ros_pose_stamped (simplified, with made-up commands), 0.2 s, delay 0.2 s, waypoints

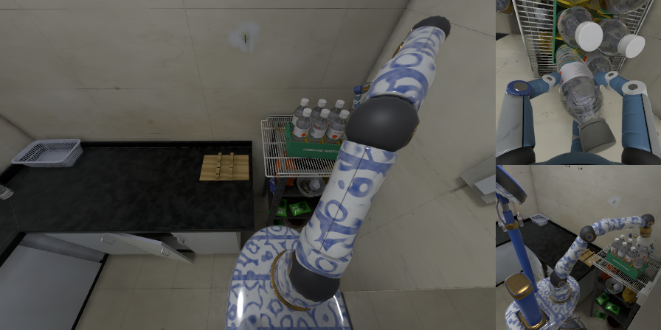R 558 -295 491, 26 -11 -96, 88 -39 28, 56, tips 0 -38 147, 32 18 146, -30 17 146. Base. Head 0 52. Camera 16 150 850, 62 0 -78, 0 -100 0
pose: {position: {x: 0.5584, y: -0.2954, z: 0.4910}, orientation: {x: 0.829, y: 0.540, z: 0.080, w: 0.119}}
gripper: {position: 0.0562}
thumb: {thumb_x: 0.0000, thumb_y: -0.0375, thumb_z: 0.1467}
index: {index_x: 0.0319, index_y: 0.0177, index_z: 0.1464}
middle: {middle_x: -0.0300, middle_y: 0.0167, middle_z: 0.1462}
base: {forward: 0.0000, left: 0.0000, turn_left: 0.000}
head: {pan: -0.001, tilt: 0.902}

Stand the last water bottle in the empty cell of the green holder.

pose: {position: {x: 0.5584, y: -0.2954, z: 0.4790}, orientation: {x: 0.829, y: 0.540, z: 0.080, w: 0.119}}
gripper: {position: 0.0412}
thumb: {thumb_x: 0.0000, thumb_y: -0.0256, thumb_z: 0.1437}
index: {index_x: 0.0174, index_y: 0.0093, index_z: 0.1421}
middle: {middle_x: -0.0168, middle_y: 0.0099, middle_z: 0.1416}
base: {forward: 0.0000, left: -0.0008, turn_left: 0.000}
head: {pan: -0.003, tilt: 0.901}
